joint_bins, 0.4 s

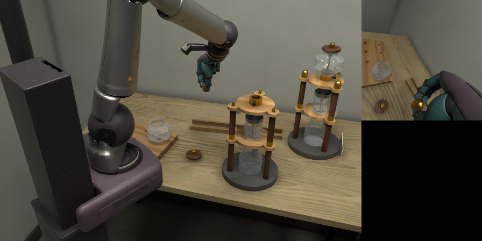R joints 46 14 43 112 35 47 -89, 460 60 315, 1 1 -100, 47 88 1, 14, tips 15 30 124, 24 59 125, 6 59 126, -10 43 56, -22 42 51. Torso joints 672. Base. Camera -327 -701 848, 56 64 -52, 74 -68 -3

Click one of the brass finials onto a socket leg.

122 164 112 65 100 161 137 1 128 128 128 128 128 128 128 128 128 128 128 128 128 128 128 128 128 128 128
